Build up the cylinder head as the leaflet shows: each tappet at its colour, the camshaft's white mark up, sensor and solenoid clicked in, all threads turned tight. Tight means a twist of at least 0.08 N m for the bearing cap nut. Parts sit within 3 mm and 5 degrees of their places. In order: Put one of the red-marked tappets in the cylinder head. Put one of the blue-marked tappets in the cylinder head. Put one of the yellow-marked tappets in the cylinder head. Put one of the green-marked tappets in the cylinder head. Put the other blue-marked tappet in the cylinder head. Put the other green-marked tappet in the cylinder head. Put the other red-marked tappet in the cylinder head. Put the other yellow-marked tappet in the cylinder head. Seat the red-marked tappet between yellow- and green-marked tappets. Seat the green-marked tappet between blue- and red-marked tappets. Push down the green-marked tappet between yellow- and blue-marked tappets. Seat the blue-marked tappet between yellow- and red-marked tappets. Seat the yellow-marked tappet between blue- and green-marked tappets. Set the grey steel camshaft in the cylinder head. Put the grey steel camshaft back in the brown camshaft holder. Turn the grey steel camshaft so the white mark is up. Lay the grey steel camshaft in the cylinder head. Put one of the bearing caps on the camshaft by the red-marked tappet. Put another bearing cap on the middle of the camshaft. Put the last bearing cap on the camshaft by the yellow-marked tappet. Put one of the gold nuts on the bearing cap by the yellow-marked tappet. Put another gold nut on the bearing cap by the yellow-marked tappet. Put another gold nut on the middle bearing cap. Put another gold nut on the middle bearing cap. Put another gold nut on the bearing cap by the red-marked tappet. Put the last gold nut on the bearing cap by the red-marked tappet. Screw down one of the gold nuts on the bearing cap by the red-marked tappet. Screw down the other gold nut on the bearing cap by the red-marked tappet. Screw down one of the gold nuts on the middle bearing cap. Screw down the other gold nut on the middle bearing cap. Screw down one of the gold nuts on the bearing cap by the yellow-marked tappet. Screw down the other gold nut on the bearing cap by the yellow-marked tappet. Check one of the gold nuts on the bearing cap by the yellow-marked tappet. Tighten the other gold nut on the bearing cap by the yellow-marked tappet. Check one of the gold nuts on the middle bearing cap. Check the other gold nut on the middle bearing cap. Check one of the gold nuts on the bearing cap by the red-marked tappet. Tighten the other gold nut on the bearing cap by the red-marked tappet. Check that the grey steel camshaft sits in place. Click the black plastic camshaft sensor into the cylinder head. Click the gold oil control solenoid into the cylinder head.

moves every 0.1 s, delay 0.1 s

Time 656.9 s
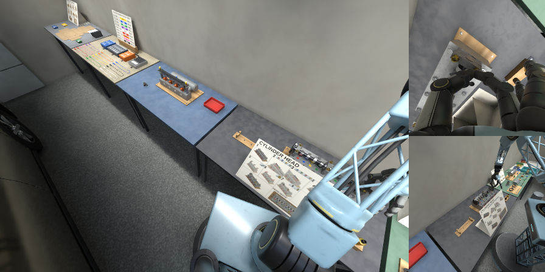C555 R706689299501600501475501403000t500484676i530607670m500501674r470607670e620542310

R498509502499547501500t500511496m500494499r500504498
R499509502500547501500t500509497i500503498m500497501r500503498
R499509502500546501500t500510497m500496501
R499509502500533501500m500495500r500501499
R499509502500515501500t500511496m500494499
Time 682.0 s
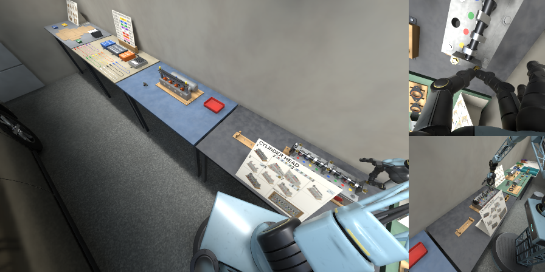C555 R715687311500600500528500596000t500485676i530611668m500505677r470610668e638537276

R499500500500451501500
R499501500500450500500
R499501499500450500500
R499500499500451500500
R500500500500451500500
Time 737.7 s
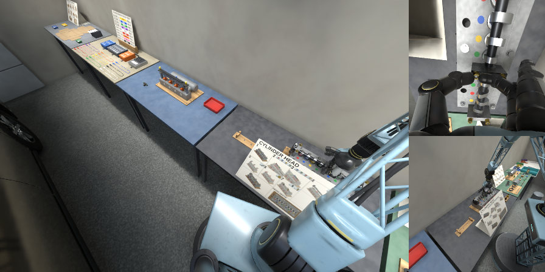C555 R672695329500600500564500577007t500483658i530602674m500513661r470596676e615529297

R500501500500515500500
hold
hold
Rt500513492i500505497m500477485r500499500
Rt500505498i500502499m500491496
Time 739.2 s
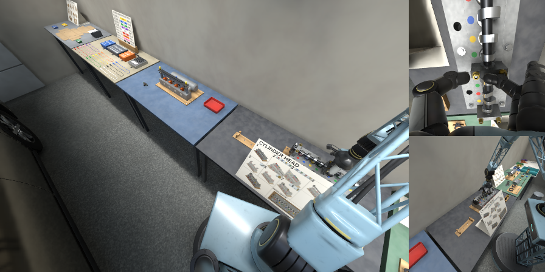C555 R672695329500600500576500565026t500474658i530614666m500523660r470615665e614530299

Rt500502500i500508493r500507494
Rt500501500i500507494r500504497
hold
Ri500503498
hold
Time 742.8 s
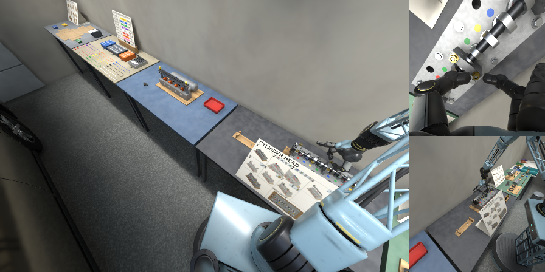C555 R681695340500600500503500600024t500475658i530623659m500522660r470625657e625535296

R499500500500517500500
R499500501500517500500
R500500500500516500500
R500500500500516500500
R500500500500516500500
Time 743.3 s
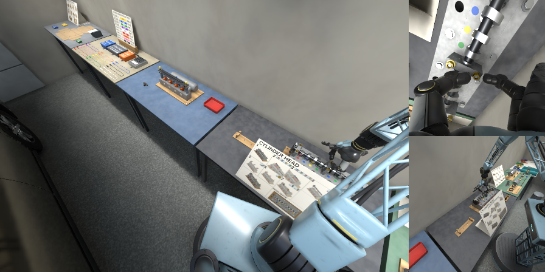C555 R681695340500600500532500595024t500475658i530623659m500522660r470625657e622535298

R500500500500516500500
R500500500500516500500
R500500500500515500500
R499500500500510500500
hold
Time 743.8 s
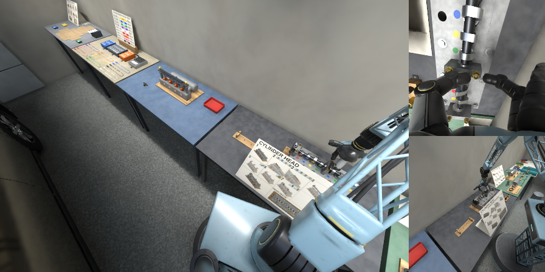C555 R682695340500600500559500581023t500476658i530623659m500522660r470625657e620535302

hold
Rt500501500i500502498m500498500
Rt500504500m500495500
hold
Rt500504500m500495500
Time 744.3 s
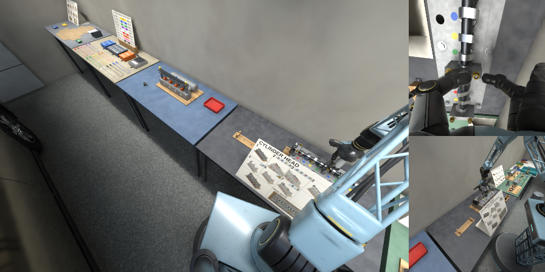C555 R681695340499600500561501579018t500478657i530622659m500519660r470625657e619535302

Rt500503500m500495500
Rt500503500m500495500
Rt500503500m500495500
Rt500499500m500499500
Rt500505497i500501499m500489494r500498502
Rt500512492i500497502m500479486r500495504
R500500500500501500500t500517489i500494505m500473480r500491507
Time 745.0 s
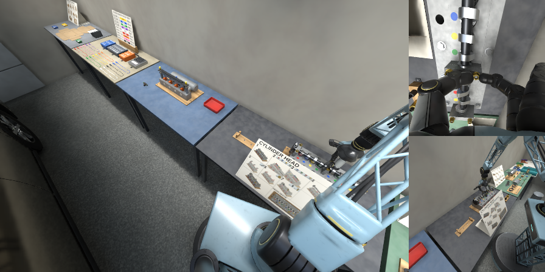C555 R681695340500600500561500579009t500481658i530622660m500513660r470624658e619535302

R500500499500508500500t500516490i500493506m500474481r500492506
R500500499500514500500t500518490i500494504m500472481r500492506
R500500499500517500500i500495503r500492505
R500500499500518500500i500495503r500492505
R500501500500518500500i500493504m500472480r500492505
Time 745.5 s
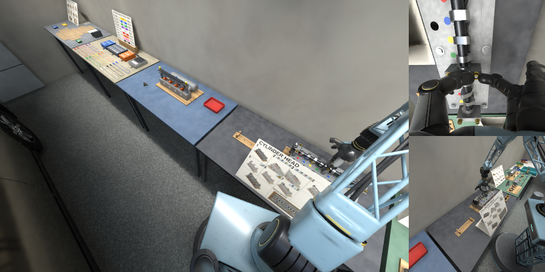C555 R682695340500600500574500567006t500483657i530610669m500512660r470612667e618536304

R500501500500518500500i500492504r500492505
R500501500500518500500i500493504r500492505
R500501500500518500500i500494503r500492504
R500501500500518500500i500494503
R500501500500517500500
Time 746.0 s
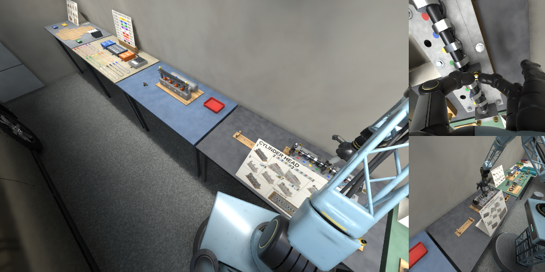C555 R682695340499600500592500538006t500484657i530600674m500513660r470599674e615536308

R500501500500511500500i500496501r500497501
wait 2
Rt500513492m500477485
Rt500504498m500492496r500501500
Rt500499500m500500501
Rm500501500
Rt500499500
Rt500498500m500501499
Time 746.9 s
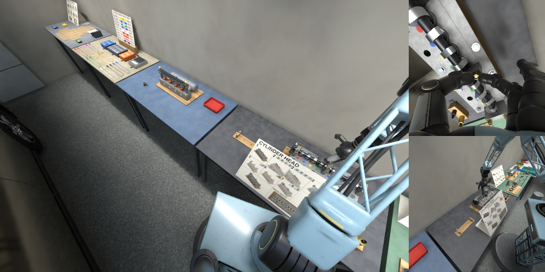C555 R682695340499600500597500523008t500482657i530594676m500514661r470596676e614537309

Rt500496500m500503500
Rt500492501i500510495m500508500r500509495
Rt500492501i500519490m500510500r500517491
Rt500496501i500518490m500506500r500522486
Rt500499500i500518488m500501500
Rt500501500i500512491r500510492
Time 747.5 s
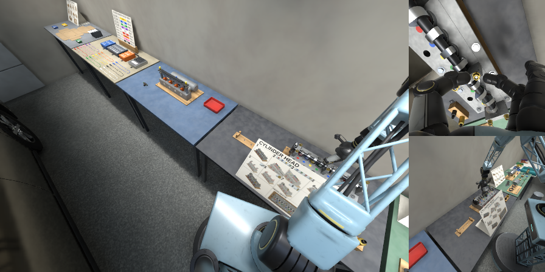C555 R682695340500600500597500523025t500475658i530610668m500523660r470612668e614537310

Ri500509493r500508494
Ri500505496
Rr500503498
Ri500501499
hold
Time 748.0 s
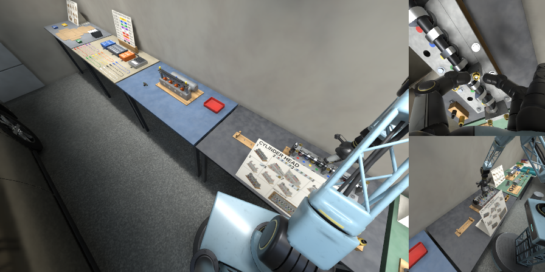C555 R682695340500600500597500523023t500476658i530625657m500522660r470623658e614537310

hold
hold
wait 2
R500500500500492499500
R500500500500484499500
R500499499500482500500
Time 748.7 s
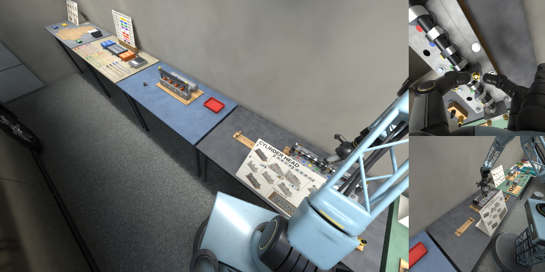C555 R682695340500600500596500527023t500476658i530625657m500522660r470624657e614537309

R500499499500482500500
R500500500500482500500
R500500500500482500500
R500500500500482500500
R500500500500482500500
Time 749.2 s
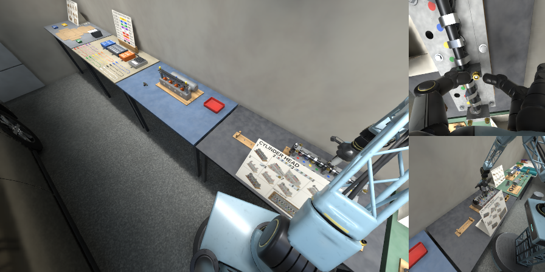C555 R682695340500600500581500559023t500476658i530625657m500522660r470624657e617536305

R500501499499482500500
R499501500500482500500
R499501499500482500500
R500501499500482500500
R500501500500482500500
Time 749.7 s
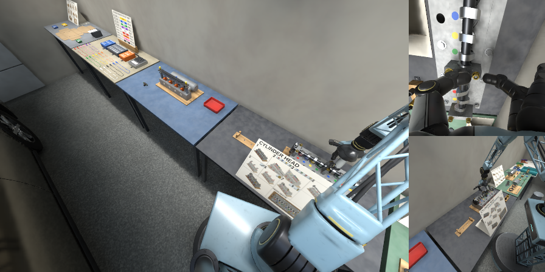C555 R681695340500600500556500583022t500476658i530625657m500522660r470624657e620535301

R500500500501482500500
R500500499501482500500
R500500500500482500500
R500500501500482500500
R500500500500484500500
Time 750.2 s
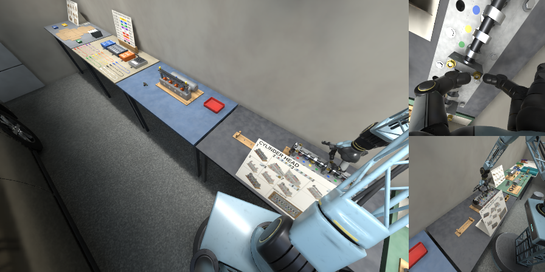C555 R681695340500600500525500597023t500476658i530625657m500522660r470624657e623535297

R500499499500490500500
hold
R499500501
Rt500501500m500498500
Rt500505500m500495500
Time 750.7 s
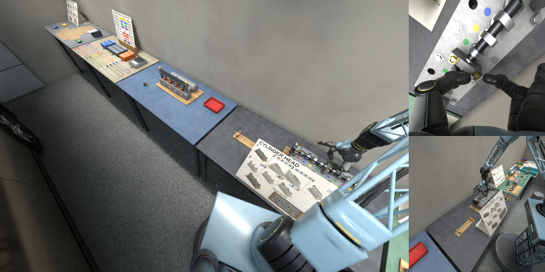C555 R681695340500600500509500600023t500476658i530625657m500522660r470624657e624535295

Rm500495500
Rt500504500m500495500
Rt500503500m500495500
Rt500503500m500495500
Rt500499500m500495500
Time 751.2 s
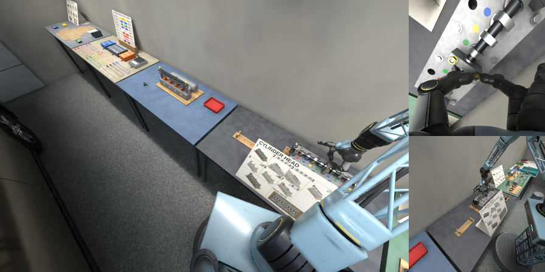C555 R681695340500600500509500600012t500481658i530625657m500516660r470624657e624535296

Rt500502498i500499501m500495497r500499501
Rt500509494i500494505m500485490r500494505
Rt500516490i500493506m500476483r500493506
R500500499500501500500t500516490i500492506m500475482r500492506
R500500499500507500500t500517490i500492506m500473482r500492506
R500500500500513500500t500517490i500492506r500492506
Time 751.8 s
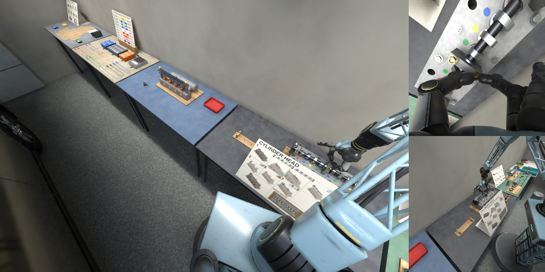C555 R681695340500600500510500600007t500483657i530618663m500513659r470618663e624535296

R500500500500515500500i500492505r500492505e493500509
R500500500500515500500i500492505m500473481r500492505
R500500500500516500500i500492505r500492505
R500501500500517500500i500492505m500472480r500492505
R500501500500517500500i500492505r500492504
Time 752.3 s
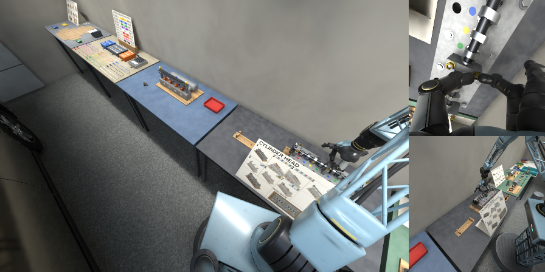C555 R681695340500600500536500593006t500483657i530606671m500513660r470605671e621535299

R500501500500516500500
R500501500500517500500i500497501r500496502
R500502499500517500500r500496501
R500502500500517500500
R500502500500515500500i500497501
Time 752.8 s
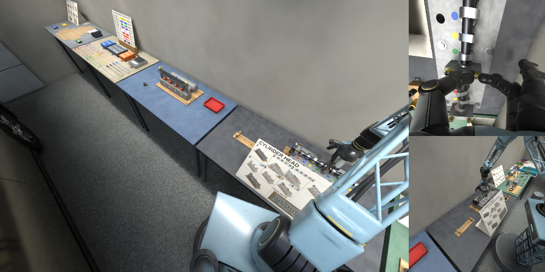C555 R682695340500600500562500578007t500483658i530597675m500513660r470596676e619535302

R500502500500510500500
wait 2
Rt500514492m500478486
Rt500505498m500492496
Rt500499500m500499500
Rm500501500
Rt500499500
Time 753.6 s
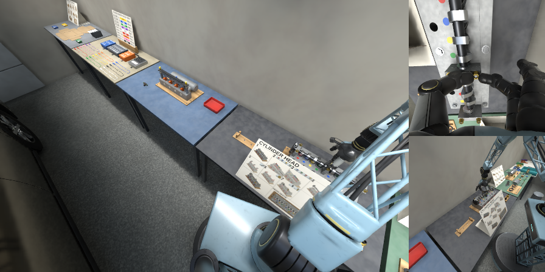C555 R682695340500600500573500568008t500482658i530595676m500513660r470594676e618535304

Rt500499500m500502500
Rt500496500i500504498m500504500r500504498
Rt500493500i500513494m500509500r500512494
Rt500491501i500517491m500509500r500516492
Rt500496500i500516490m500505500r500520488
Ri500513490m500501500
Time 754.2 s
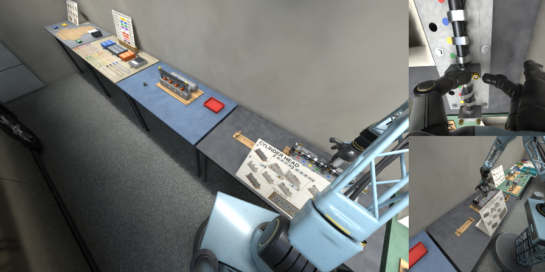C555 R682695340500600500573500568024t500475658i530609669m500522660r470607669e618536304

Ri500513490r500511492
Rt500500501r500508494
Rt500500501i500505495r500506495
Ri500502498
hold
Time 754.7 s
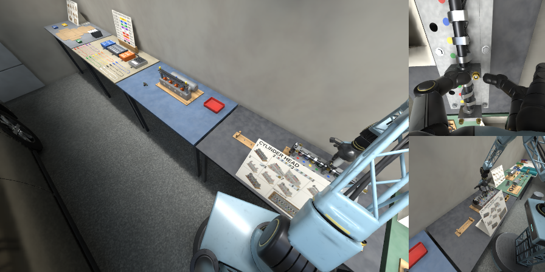C555 R682695340500600500573500568024t500475658i530623658m500523660r470623658e618536304

Rr500501499
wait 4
R498493501500499500500
R495486504500497500500
R487482512501490499500
R478484519500482499500
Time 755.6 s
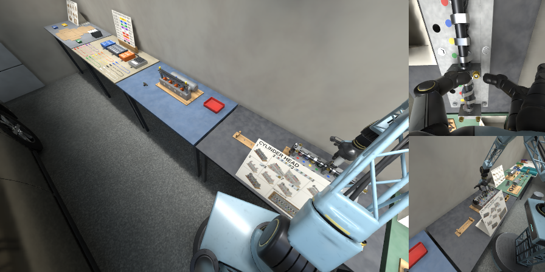C555 R680692341499600500572501569024t500475658i530625657m500523660r470624657e616534304

R472490525500473500500
R469496528500467500500
R470500527500464500500
R470502527500463500500
R471503525500465500500
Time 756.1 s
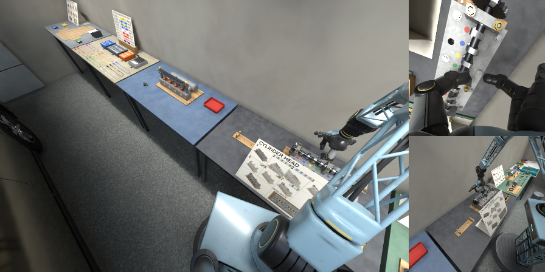C555 R666688354500600500528500596024t500475658i530625657m500523660r470624657e610530303

R473504524500468500500t500501500
R475503522500473500500
R477503521500478501500
R481504517500485501500
R486506512500491500500
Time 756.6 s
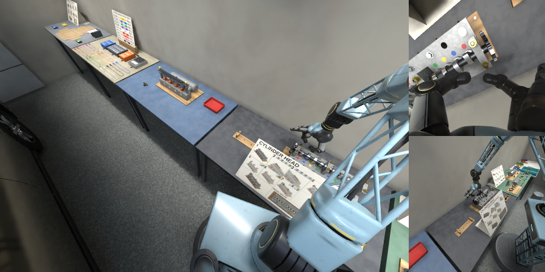C555 R652689366500600500472500596023t500476658i530625657m500523660r470624657e609531305

R492508507500496500500
R497510502
R501509499
R501507499
R500505500
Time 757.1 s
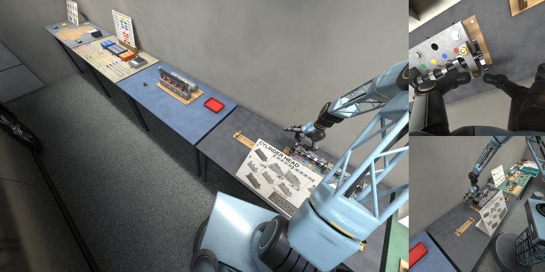C555 R648694370500600499464500593023t500476658i530625657m500523660r470624657e610534309

R500503500
hold
hold
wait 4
Rt500503500m500496500
Rt500504500m500495500
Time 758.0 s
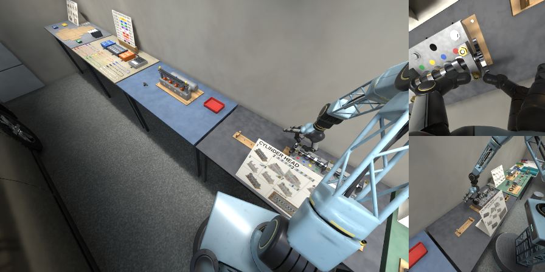C555 R648695370500600500464500593023t500476658i530625657m500523660r470624657e610534309

Rt500504500m500495500
Rt500504500m500495500
Rt500503500m500495500
Rt500503500m500495500
Rt500499500m500495500
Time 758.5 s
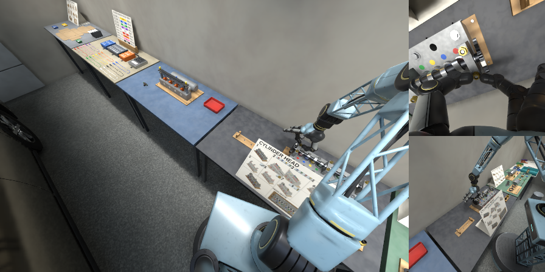C555 R648695370500600500464500593011t500481658i530625657m500515660r470624657e610534309

Rt500502498i500499501m500494497r500499501
Rt500509494i500493506m500484490r500495504
Rt500516490m500476482r500493506
R500500500500504500500t500517490i500492506m500474482r500492506
R500500500500511500500t500518490i500492506m500473481r500492506
R500500500501517500500i500492506r500492506
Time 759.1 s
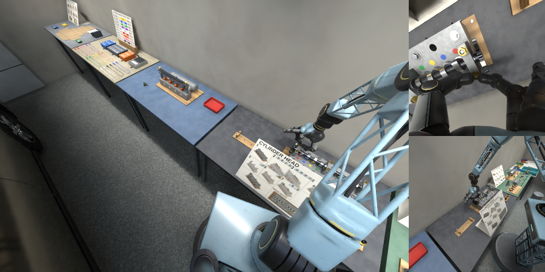C555 R648695370500600500466500594006t500483657i530618662m500512660r470618662e610534309

R500500500501518500500i500492505r500492505
R500500501500518500500i500492505m500472480r500492505
R500500501500519500500i500492505r500492505
R500500501500519500500i500492505r500492505
R500500501500518500500i500492505r500492504
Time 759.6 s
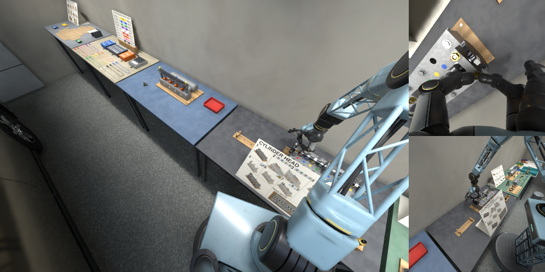C555 R648695370500600500499500600006t500483657i530606671m500513660r470606670e606534312

R500501500500518500500i500494503r500492504
R500501500500519500500
R500501501500519500500
R499501501500519500500i500498501r500498501
R499501501500515500500
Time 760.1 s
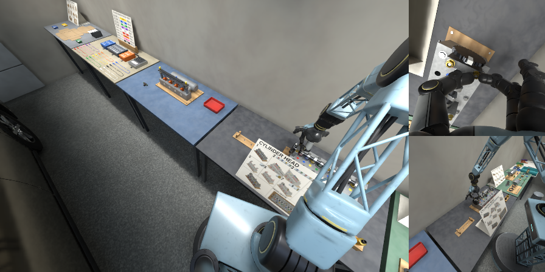C555 R648695370500600500532500595007t500483658i530597675m500513660r470596676e603534315

hold
R500502501500502500500
hold
hold
Rt500510495m500484491
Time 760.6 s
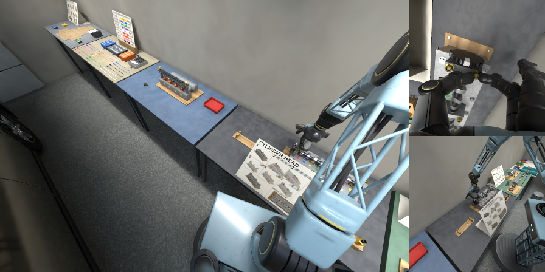C555 R648695370500600500545500589008t500482658i530595676m500513661r470595676e601534316

Rt500501500m500499500
Rt500499500m500501500
Rt500499500
Rt500499500m500501500
Rt500499500m500501500
Rt500495500i500502499m500506500r500502499
Rt500491500i500515491m500510499r500515492
Rt500491500i500517490m500508499r500520489
Rt500497500i500519488m500503500r500519488
Rt500501500i500516489r500515489
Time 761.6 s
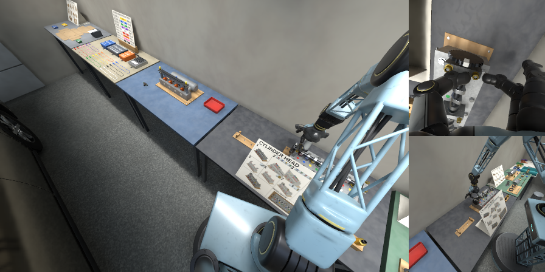C555 R648695370500600500545500589025t500474658i530607670m500522660r470608670e601534316

Rt500503500i500511491r500510492
Ri500506494r500507494
Ri500503498
Ri500505496
hold
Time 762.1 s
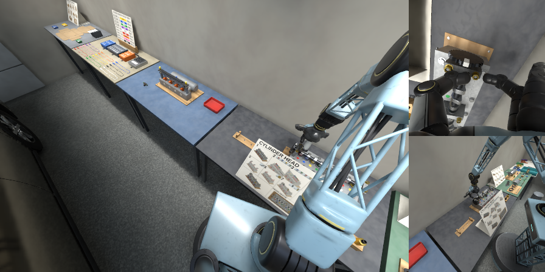C555 R648695370500600500545500589024t500475658i530620661m500522660r470624658e601535316

hold
hold
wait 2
R499493499
R498486497
R493481492500499500500
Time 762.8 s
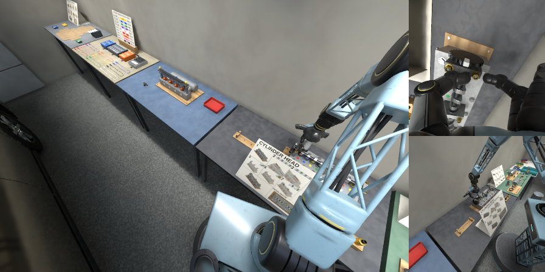C555 R648694369500600500545500589024t500475658i530625657m500522660r470624657e601534315

R487483486500498500500
R483492481500497500500
R482502479499497500500
R485507483499498500500
R489508489
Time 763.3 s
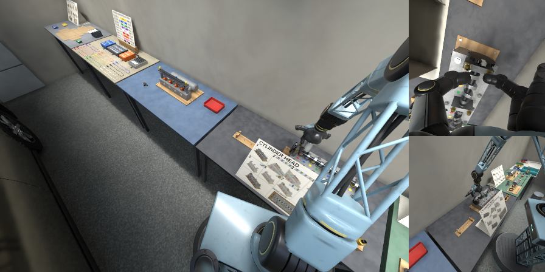C555 R642689362500600500541500591024t500475658i530625657m500522660r470625657e596527309

R495509494500499500500
R499511498
R500510500
R500507500
R500505500
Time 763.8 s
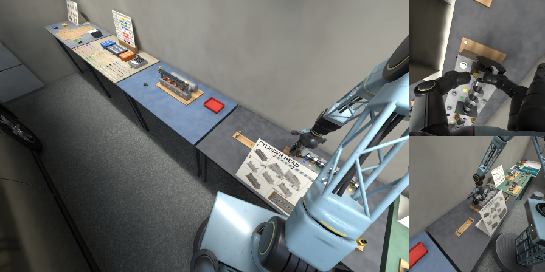C555 R638694359500600500540500592024t500475658i530625657m500522660r470625657e597528310

hold
R500502500
hold
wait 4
Rt500503500m500496500
R499501500t500505500m500495500
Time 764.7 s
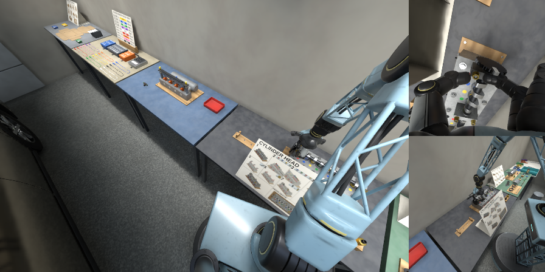C555 R639695359500600501540499592024t500475658i530625657m500522660r470625657e597528310

Rm500495500
Rt500504500m500495500
Rt500503500m500495500
Rt500499500m500495500
Rm500495500
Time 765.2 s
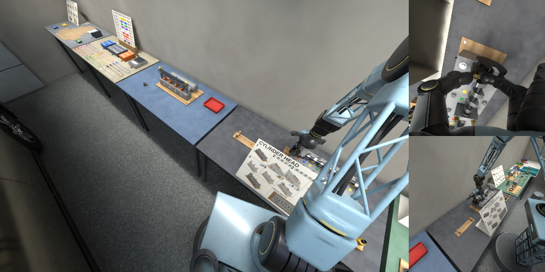C555 R639695359500600501540499591013t500480658i530625657m500517660r470625657e598528310

Rm500495500
Rt500503498i500499501m500495497
Rt500510494i500496503m500485490r500494505
Rt500517491i500493506m500476483r500493506
Rt500517490i500493506m500474482r500492506
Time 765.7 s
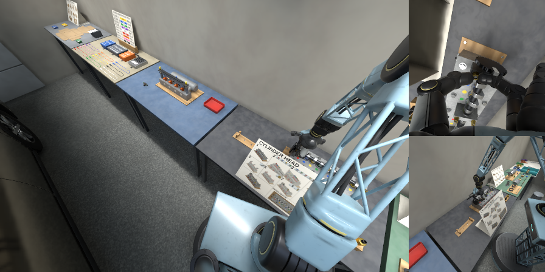C555 R639695359500600500540500592007t500482657i530622659m500512659r470622659e597529310

R499500500500504500500t500517491i500492506m500473482r500492506
R499500500500511500500t500517490i500492506m500472481r500492506
R499500500500517500500i500492506r500492505
R499501500500519500500i500492505r500492505e489502508
R499501500500518500500i500492505r500492505
